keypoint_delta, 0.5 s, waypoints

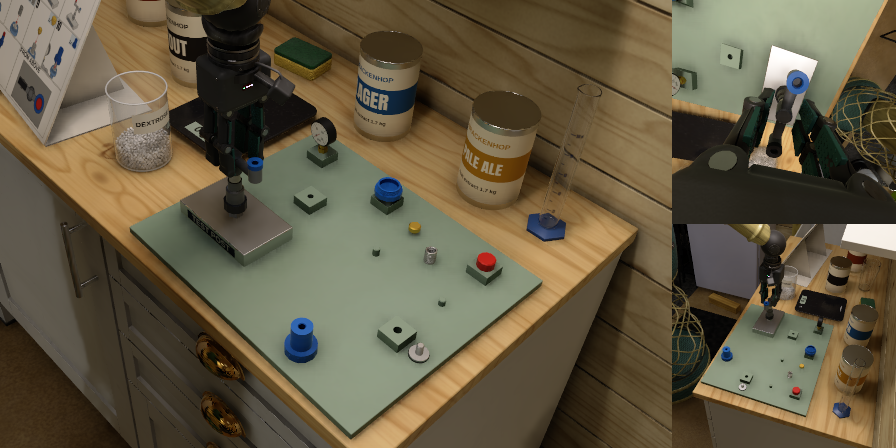R -93 677 874, -1 100 1, -73 0 -68, 36. Camera 827, 4 68 74, 100 -6 0

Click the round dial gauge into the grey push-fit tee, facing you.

R500475501501500500501500500
